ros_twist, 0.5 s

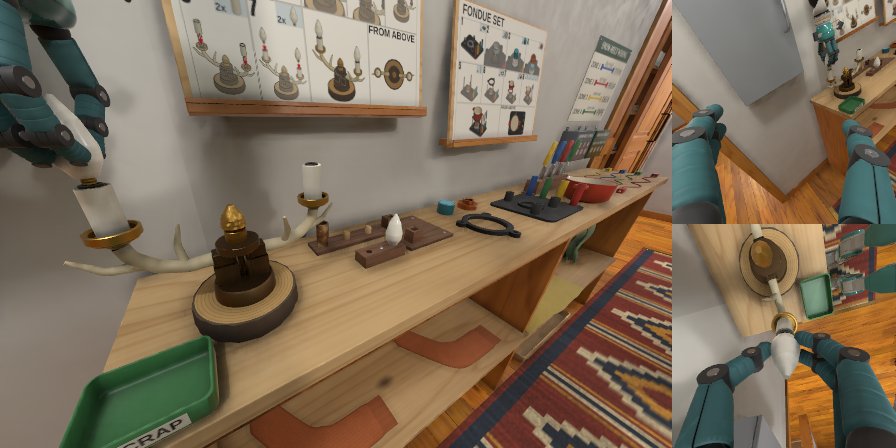R 479 52 1053, -1 1 -100, -97 23 1, 23, tips 0 -21 145, 12 19 146, -12 20 146. L 169 442 1155, 88 -43 -20, -47 -78 -41, 126, tips 0 75 145, 12 -74 147, -12 -74 147. Base. Head -29 25. Camera 188 -46 1071, 79 -45 -42, -49 -87 0

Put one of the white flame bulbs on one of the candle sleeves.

right_twist: {linear: {x: -0.002, y: -0.001, z: -0.003}, angular: {x: -0.02, y: 0.02, z: -2.07}}
right_gripper: {position: 0.008}
right_thumb: {thumb_x: 0.000, thumb_y: 0.000, thumb_z: 0.000}
right_index: {index_x: 0.000, index_y: 0.000, index_z: 0.000}
right_middle: {middle_x: 0.000, middle_y: 0.000, middle_z: 0.000}
left_twist: {linear: {x: 0.000, y: 0.000, z: 0.000}, angular: {x: 0.00, y: 0.00, z: 0.00}}
left_gripper: {position: 0.126}
left_thumb: {thumb_x: 0.000, thumb_y: 0.000, thumb_z: 0.000}
left_index: {index_x: 0.000, index_y: 0.000, index_z: 0.000}
left_middle: {middle_x: 0.000, middle_y: 0.000, middle_z: 0.000}
cmd_vel: {linear: {x: 0.000, y: 0.000}, angular: {z: 0.000}}
head: {pan: 0.00, tilt: 0.00}
